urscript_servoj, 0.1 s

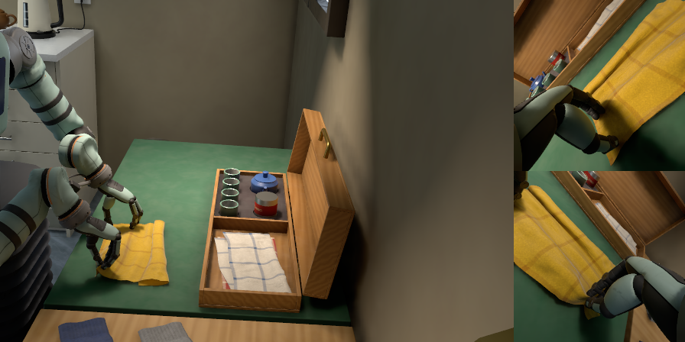R joints 18 34 -42 133 38 -111 89, 370 -127 812, 2 0 -100, 100 8 2, 0, tips 12 28 104, 18 38 104, 3 36 104. L joints 29 26 -57 126 42 -127 117, 360 68 795, -1 0 -100, -100 -10 1, 38, tips 12 -14 104, 18 -65 105, 3 -64 105. Torso joints 238. Base. Camera 630 -1145 1483, 3 92 -40, 100 0 8
servoj([0.3199, 0.5888, -0.7387, 2.3246, 0.6659, -1.9349, 1.5475]) # right
rq_move(255) # right
set_thumb([0.012, 0.028, 0.104]) # right
set_index([0.018, 0.038, 0.104]) # right
set_middle([0.003, 0.036, 0.104]) # right
servoj([0.4975, 0.4540, -0.9870, 2.1934, 0.7333, -2.2223, 2.0403]) # left
rq_move(135) # left
set_thumb([0.012, -0.014, 0.104]) # left
set_index([0.018, -0.065, 0.105]) # left
set_middle([0.003, -0.064, 0.105]) # left
set_torso([0.238])
set_base([0.000, 0.000, 0.0000])

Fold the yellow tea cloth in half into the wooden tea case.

set_thumb([0.014, 0.045, 0.098]) # right
set_index([0.016, 0.026, 0.098]) # right
set_middle([0.004, 0.031, 0.102]) # right
servoj([0.4974, 0.4559, -0.9918, 2.1890, 0.7268, -2.2135, 2.0396]) # left
rq_move(136) # left
set_index([0.018, -0.064, 0.105]) # left
set_base([0.000, 0.000, -0.0001])
